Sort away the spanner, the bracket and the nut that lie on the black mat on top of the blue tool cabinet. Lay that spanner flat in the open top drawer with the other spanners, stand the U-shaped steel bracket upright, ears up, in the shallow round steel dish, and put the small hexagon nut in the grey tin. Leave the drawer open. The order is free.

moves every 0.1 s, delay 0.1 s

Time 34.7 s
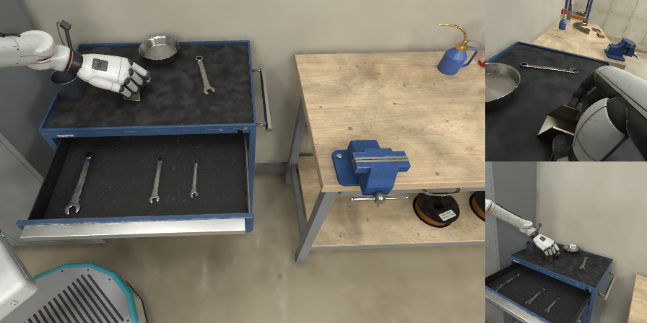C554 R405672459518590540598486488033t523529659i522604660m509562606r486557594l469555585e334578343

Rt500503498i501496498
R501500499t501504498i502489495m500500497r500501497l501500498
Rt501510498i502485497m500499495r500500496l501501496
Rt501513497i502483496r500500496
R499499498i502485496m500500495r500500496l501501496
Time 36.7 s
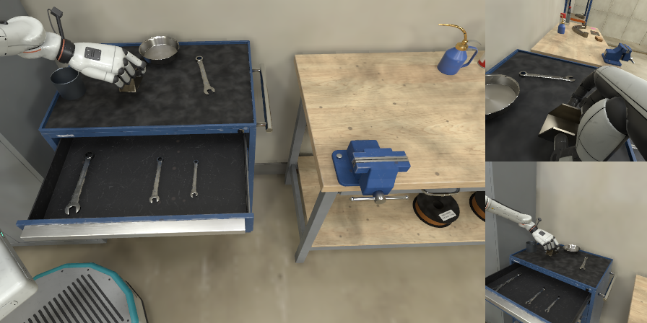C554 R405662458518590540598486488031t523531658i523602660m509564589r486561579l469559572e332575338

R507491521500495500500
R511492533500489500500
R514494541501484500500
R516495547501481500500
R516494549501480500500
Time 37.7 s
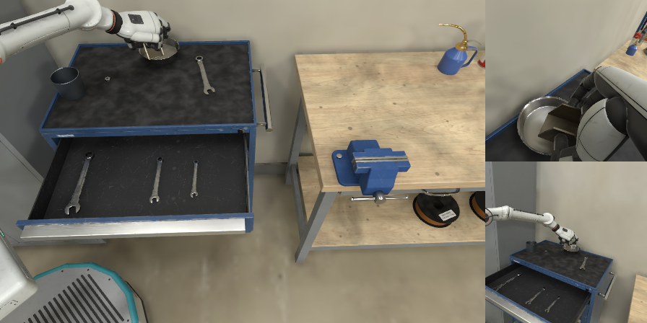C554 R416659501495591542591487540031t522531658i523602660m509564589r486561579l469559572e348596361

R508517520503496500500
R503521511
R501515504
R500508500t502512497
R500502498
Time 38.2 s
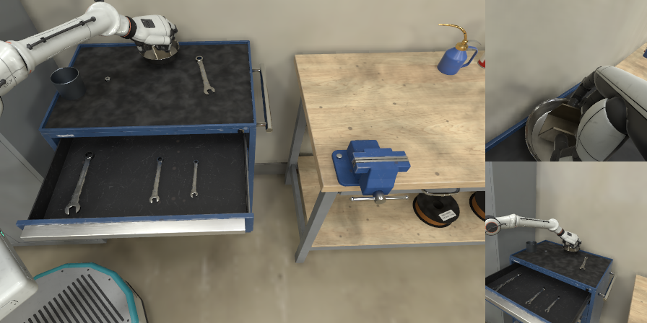C554 R419668509492590543588486545031t522531658i523602660m509564589r486561579l469559572e353610369

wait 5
R499500499
hold
hold
hold
Rt501506499i501494498
Rt499500500i500499500
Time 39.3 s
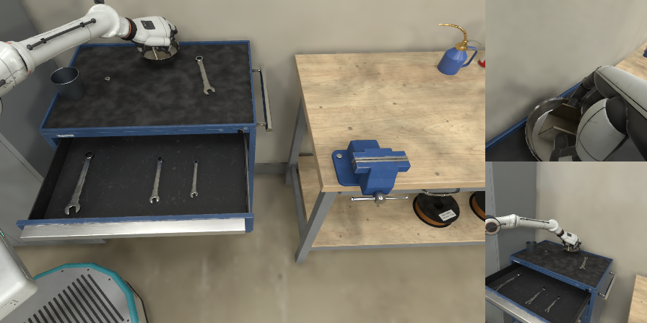C554 R419669509492590544588486545031t523531658i523602660m509564589r486561579l469559572e353609369

Rt499499502i500501502
R500497499t498498504i499501504
R500487498t501497506i499500505
R500474498t502498506i500500505
R502461497t500495511i500506513m500499506r500498505l501498503
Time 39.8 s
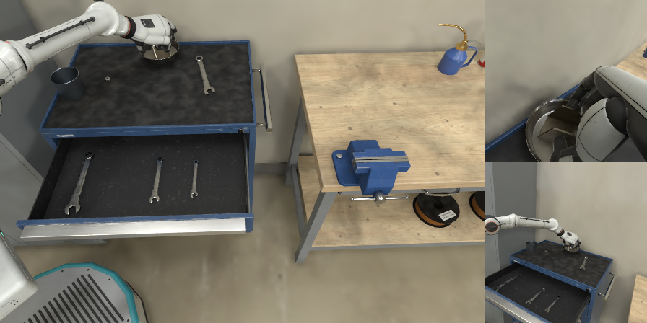C554 R419665509492590544588486545036t523528663i522605666m509564589r486561579l469559572e353609368

R504456494499501500500t500494512i500507511m500499508l501496505
R513458487497503500500t500495509m500501510r500497510l501497508
R522465479496504500500t500497504m500500509l500499504
R530479471496505500500t499499501m500499507r500500505l500500503
R535490467496505500500m500499505r500500503l500500502
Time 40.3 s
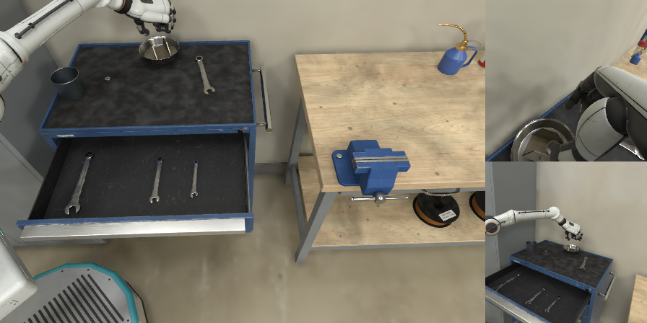C554 R426645503494591541590487541045t523521677i522612677m509563601r486558590l469556580e355610368

R536496466496505500500t499500499r500500503
R537498465496505500500l501500502
R537498465496505499500m500500501r500499502l501500503
R537500465496505500500
R536503466495505500500
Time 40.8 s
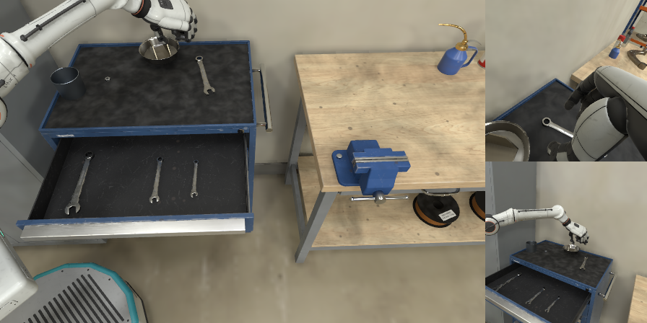C554 R448644483498594534594490532045t522521676i522612677m509562605r486557594l470556584e363606361

R535508469495506500500
R529521479496506500500
R521532491497505500500
R511533500497503500500
R504525504
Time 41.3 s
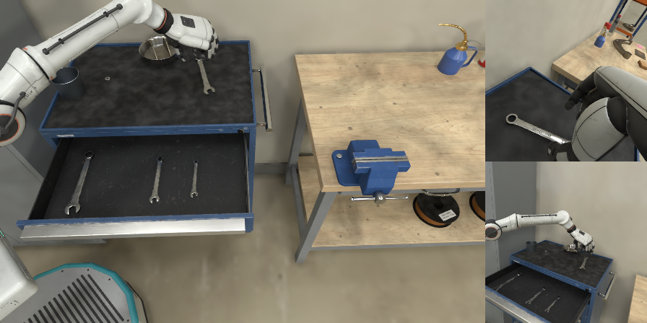C554 R462655473500596528597493524045t522521676i522612677m509562605r486557594l470556584e368612361

R499512504
hold
hold
R500499498
R500500498t500500499i500498495
R500504499t500505493i500492485
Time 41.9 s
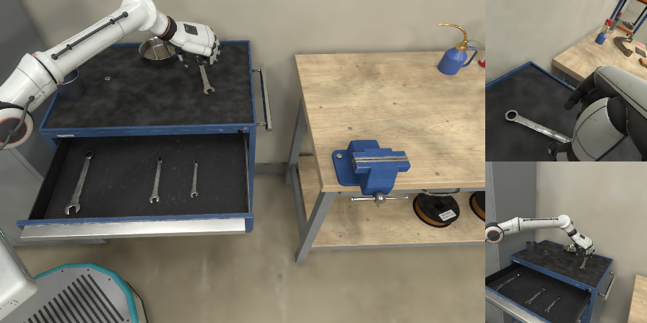C554 R462660475500596527597493524045t522521676i522612677m509562605r486557594l470556584e369616363

R500509501t501510484i502489480
R500512502t501509482i502490485
R500511502t500502491i502490494
R500510501t501504494i501492499
R499510501500499500500t501510497
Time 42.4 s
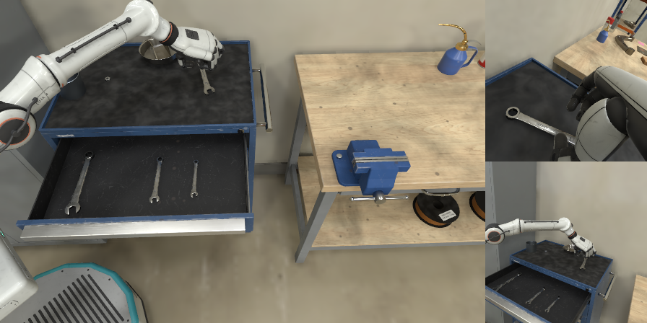C554 R463665476500596527597493524028t523531658i524597657m509562605r486557594l470556584e369618364

R499511501t500503498i500499499
R500511502t500505496i501494497m500500497r500501497l500500498
R500511502t500498499i500499500m500499500r499500500l500500501
R500511502t501505500i500500501m500500501r500500501l500500501
R499510502t501504500i500498500m500500501r499500500l501500500
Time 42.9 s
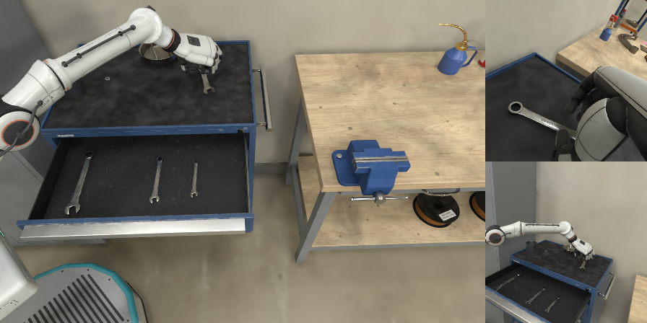C554 R463672478500596526597493525017t523538654i525590655m509562604r486557592l470556583e370620365

R499511502t501503500i500501500m500501501r500500501l501500500
R500511501t500501500
R500511501r500500501
R500509502
R499507502
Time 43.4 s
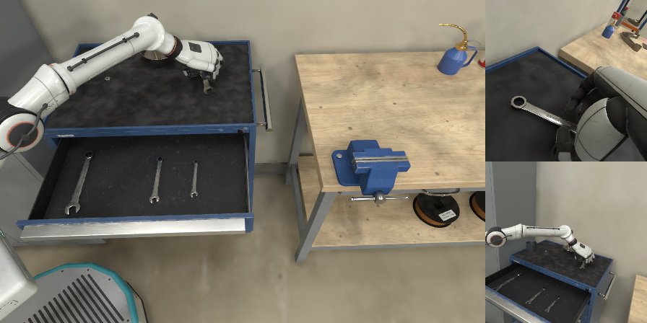C554 R463678479500596526597493525015t524541655i525592656m509562606r486557594l470555585e370623366

R499504500
hold
hold
Rt500505500i500495500
hold
hold
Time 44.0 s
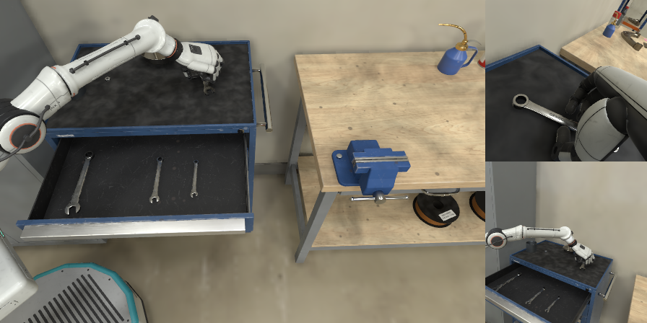C554 R462680480500596527597493525013t524542654i525591656m509562606r486557594l470555585e370625367

Rt500502501i501495500
hold
Rt500501501i501495500
Rt500503500i500495500
Ri500495500
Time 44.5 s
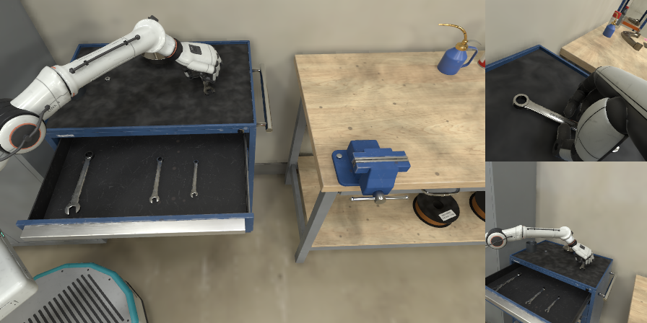C554 R462680480500596527597493525005t525547654i526584657m509562606r486557594l470555585e370625367

Rt500504500i499500500
Rt499500500i500499499
Rt500502499i501496498m500500497r500501497l500500498
Rm500499495r500500496l500500496
R500499498t500503499r500500496
R500495498m500500495r500500496l501501496
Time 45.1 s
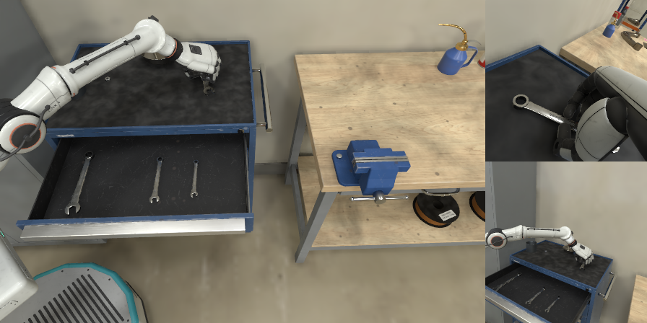C554 R463680480500596527597493525002t525548654i526581656m509562602r486557591l470556582e370625367

R499489497t500504499m500500496r500501496
R499481496i500496499m500500496l500501497
R499477495t501505498m500500496r500501497l500501497
R499479494i501495498m500500496r500501496l500501497
R498484494t501506498m500501497
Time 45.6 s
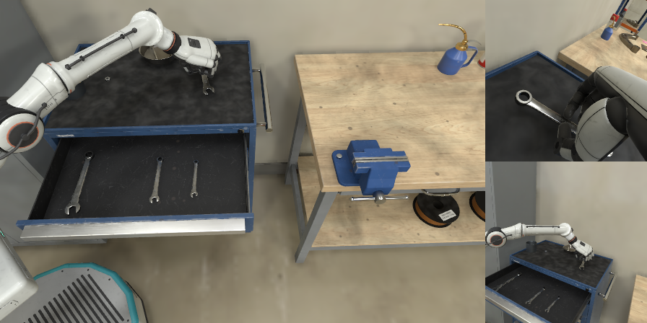C554 R462673479500596527597493525001t525549655i526581657m509562595r486558586l469557577e370623366

Ri501494497m500501497r500501497l500501498
Rt500507497i501493496r499502498
Rm500501498r499502498l500501498
R500498498m500501498r499502498
hold
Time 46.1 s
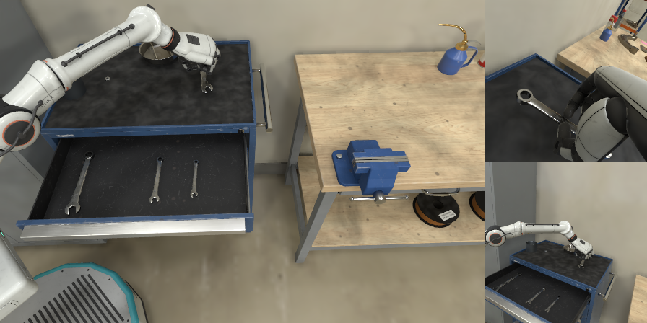C554 R462670478500596527597493525002t525549655i526581657m509563591r485560582l469559574e370621365

hold
R499498498
hold
Rm500500499r500501498l501500499
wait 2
R494494489
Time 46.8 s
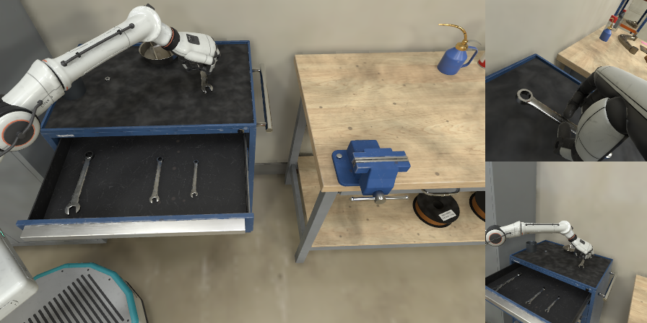C554 R462670478500596527597493525002t525549655i526581657m509564589r486561579l469559572e370620365

R488491480
R483490472500501499500
R480496468498501500500
R477498464497502500500
R475498460497503500500
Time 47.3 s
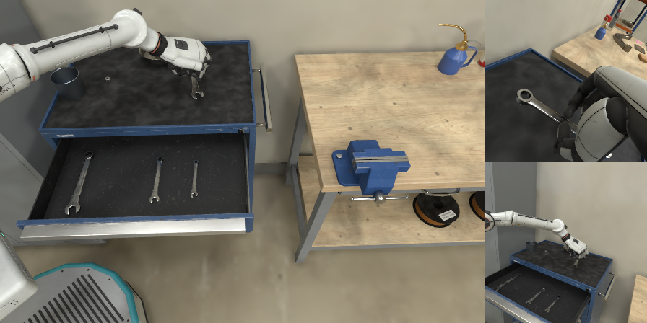C554 R453667464501597526597492523002t525549655i526581657m509564589r486561579l469559572e360595352

R472499456496503500500
R471499455495503501500
R471499455495503501500
R472499455495503501500
R472499455495503501500
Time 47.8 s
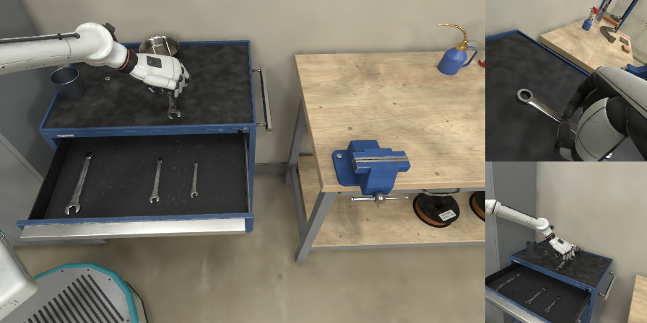C554 R438668440503598521598493518002t525549655i526581657m509564589r486561579l469559572e346577335

R471499455495503501500
R472499456495503501500
R472499456495503501500
R472499455495503501500
R472499455496503501500
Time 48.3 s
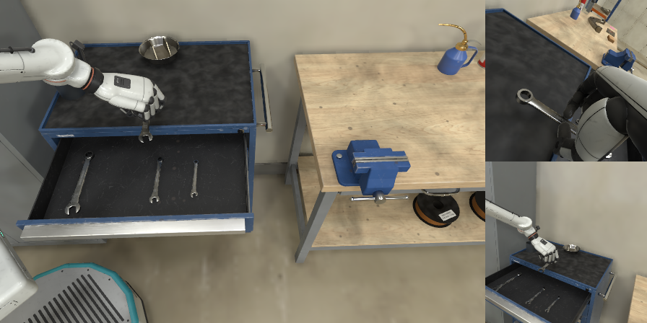C554 R423668417505599515599493513002t525549655i526581657m509564589r486561579l469559572e336569321

R472499456496503502500
R472499455495504502500
R472499456495503501500
R472501456495503501500
R475509459495503501500
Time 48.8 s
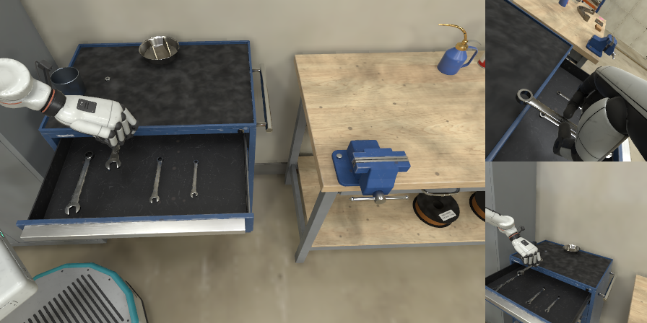C554 R408668393505599509600494508002t525549655i526581657m509564589r486561579l469559572e322565302

R480524467496503502500
R487539479496502502500
R494547490
R499550497498501501500
R500549499
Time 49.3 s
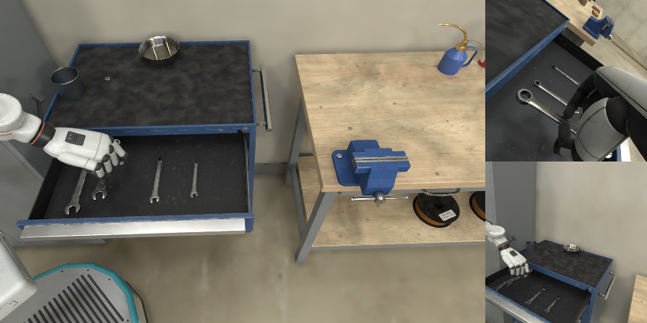C554 R400686380504600504600496504002t525549655i526581657m509564589r486561579l469559572e319565297

R500543500
R500534500
R500524500
R501514500
R501507499
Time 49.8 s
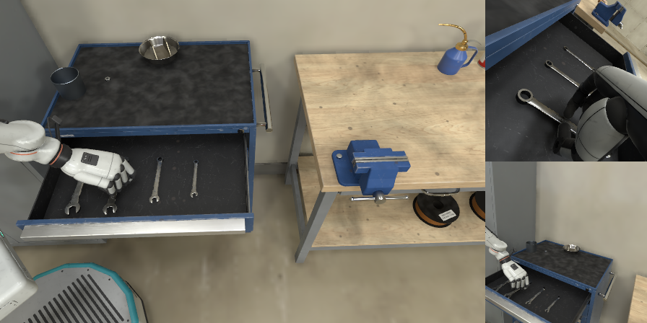C554 R400707380503600503600497504002t525548655i526580657m509564589r486561579l469559572e329567313

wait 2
R500500499t500506498i501494498
Rt500502499i500498499
Rt500499500i500501500
hold
Rt500498500i500502500
R500498499t500497500i500503500
R500486500t500494500i499507500m500500502r500499501l500499501
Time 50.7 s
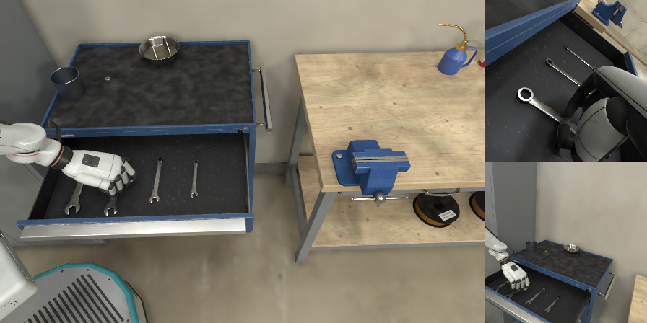C554 R400707380503600503600497504004t525547655i526581657m509564589r486561579l469559572e329567313

R500472500t500493500i499510500m500499508r500498506l501498505
R500458500500499500500t500496500i499508500m500499508r500498505l500498504
R500450502500497500500m500500509r500498509l501498508
R498449510500491500500m500499508r500500506
R495453521499484501500m500499507r500500505l501500504
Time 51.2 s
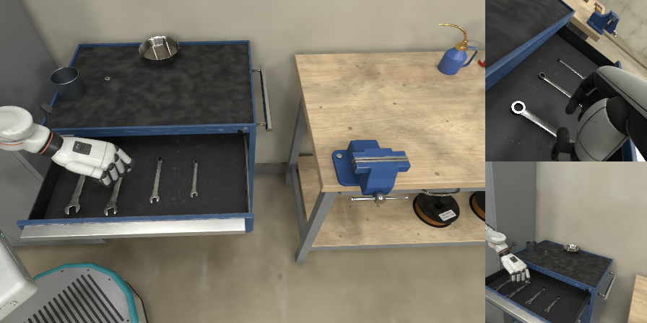C554 R400690381504600504600496505016t525540655i525592657m509563598r486559586l469557577e322565301

R492466535499479501500r500500503l501500502
R491480547499476501500l501500503
R489489553499474501500r500499502
R489493554500475501500r500499502
R489494554501475501500
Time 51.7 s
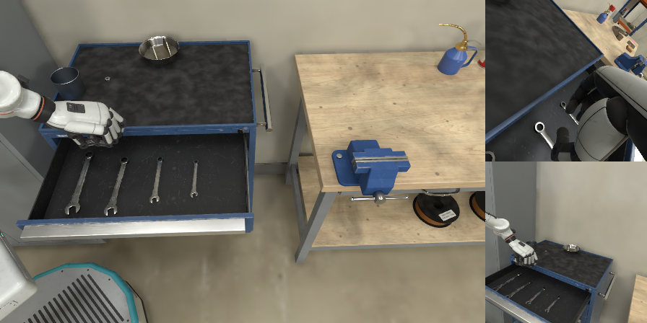C554 R395674401502600502590497543015t525540655i525592657m509562605r486558592l470556584e321565300

R488495553501475501500
R488495552501475501500
R489495551501476501500
R490495551502476500500
R489495552502476500500
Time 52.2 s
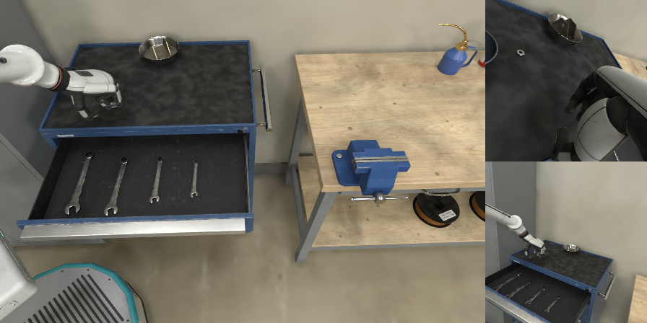C554 R389672430500600500561500579015t525540655i525592657m509562605r486557593l470556584e329567316

R488494553502475501500
R488495553501475501500
R488495553502477501500
R488495551502479501500
R490495544502485501500
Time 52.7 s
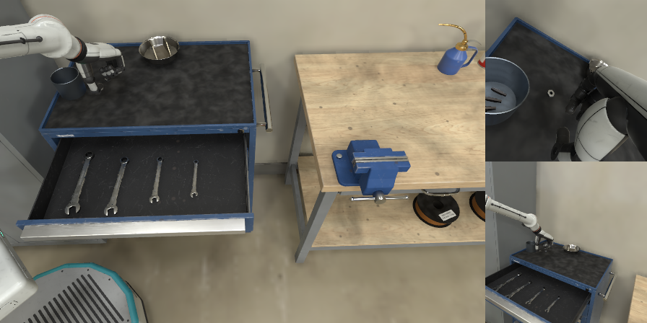C554 R383669459501600498519501598015t525540655i525592657m509562605r486557593l470556584e338575336

R492496534502493501500
R495498519502498501500
hold
R500499500502500500500
hold
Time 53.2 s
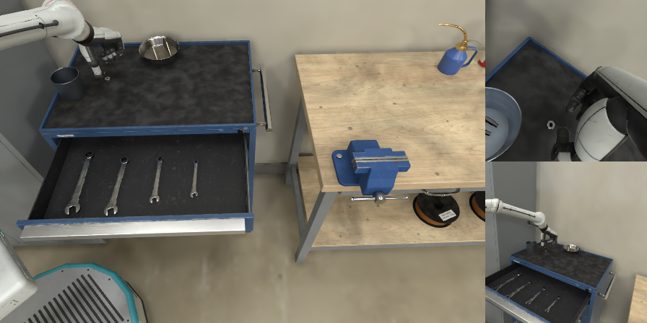C554 R379668474500600499505501600015t525541655i525592657m509562605r486557593l470556584e342583348

hold
hold
hold
R501499499
hold
hold
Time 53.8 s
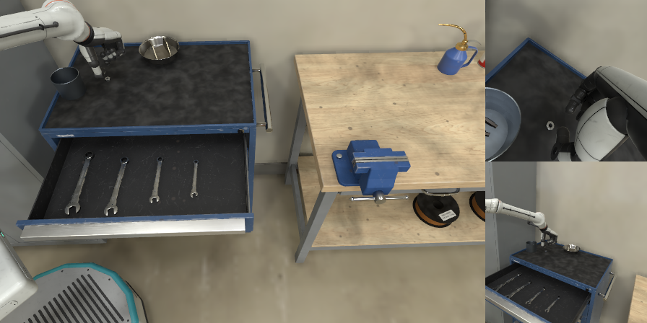C554 R379668474501600500505500600015t525540655i525592657m509562605r486557593l470556584e342583348

R500499499
hold
R499500499500497500500
R497503499500491500500
R497507499500486500500
R497509499500483501500
R497509499500482501500
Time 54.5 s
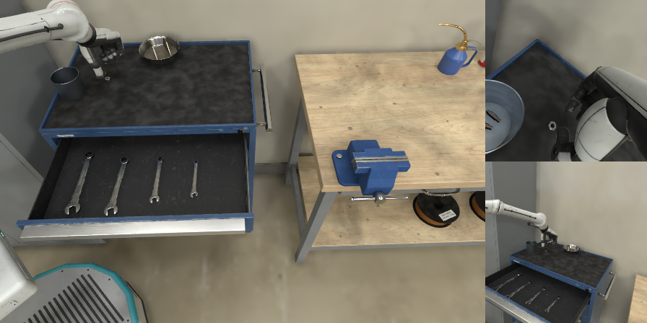C554 R378670475501600500493500600015t525540655i525592657m509562605r486557593l470556584e344585349

R497509499500482501500
R498510498500483501500
R499512498500486501500
R499513498500491501500
R499513499500496501500
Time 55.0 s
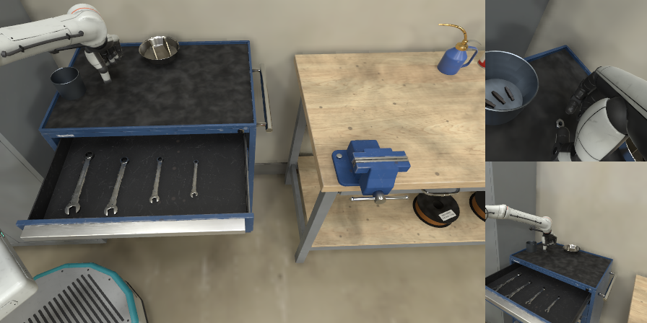C554 R377676475501600500461501592015t525540655i525592657m509562605r486557593l470556584e349591355

R500510499
hold
R500501498
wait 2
Rt500505500i500496501
hold
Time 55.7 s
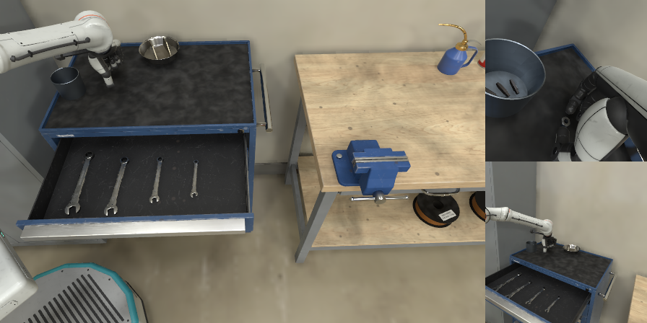C554 R377680475500600500458500591015t525540655i525592656m509562605r486557593l470556584e350593357

Ri500496501
Rt500503500i501495500
Ri501495500
Rt500502500i501495500
Rt500503500i500496501
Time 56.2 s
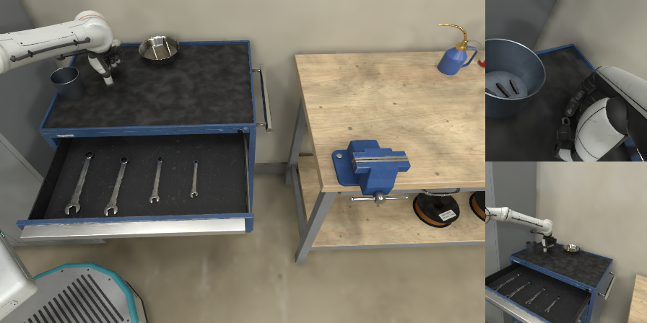C554 R377680475500600500458500591006t525546655i526585656m509562605r486557593l470556584e350593357

Rt500503500i500496501
Rt500504500i500499501
Rt500501498i500499499
Rt500504497i500496498m500500496r500500497l500500497
Rt501506496i501494496r500500496l501500496
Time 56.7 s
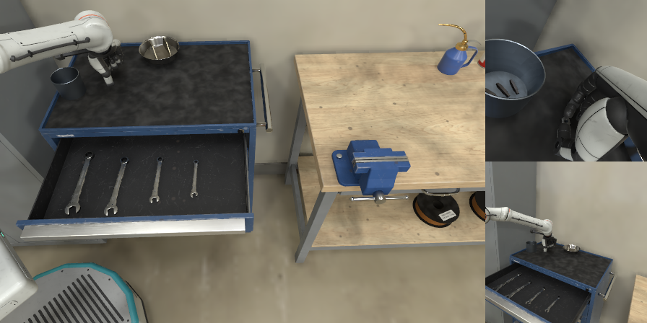C554 R377680475500600500458500591002t525549655i526582657m509562605r486557593l470556584e350593357

R500498498i501494497m500500495r500500496
R500494498t501507498i501493498m500500495r500500496l501501496
R500489499r500500496
R499482499m500500496r500501496l501501497
R499479498m500500496r500501496l500501497
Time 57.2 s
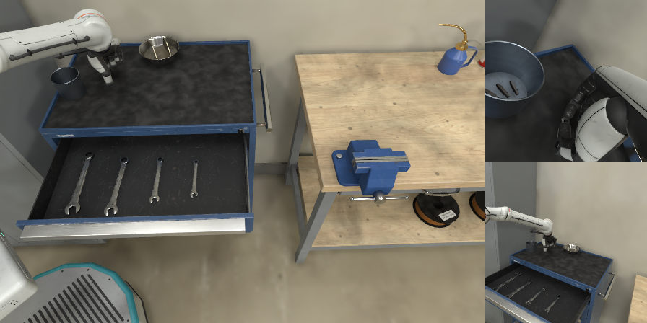C554 R377679475500600500458500591001t525549654i526581656m510562597r486557587l470557579e350593356

R498479497
R498484497i501493496m500500496r499501496l500501497
Rm500501496l500501497
R500497499
Rt500507497m500502498r500502498l500501498
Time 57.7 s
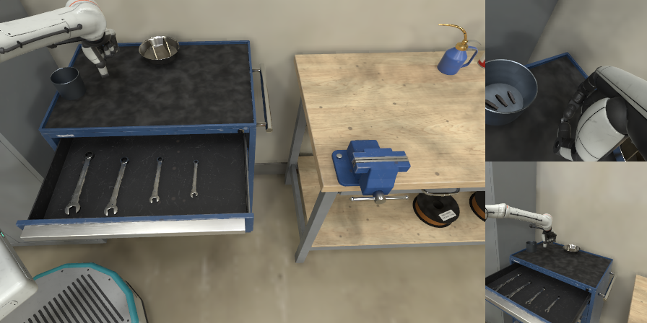C554 R376670474500600500458500591001t525549655i526581657m510562591r486558582l469558574e349591355

hold
R498495497500502500500
R492487493500505500500m500500499r499502499
R484478487501511500500
R474475480501518500500
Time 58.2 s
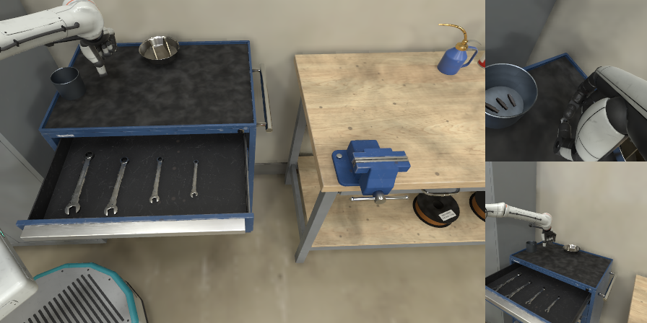C554 R375668473500600500461500592002t524549655i526581656m510564589r486560580l469559572e347589353

R467478476500522500500
R464484474499522499500
R467491476499519499500
R473494480500514500500
R481497486500508500500
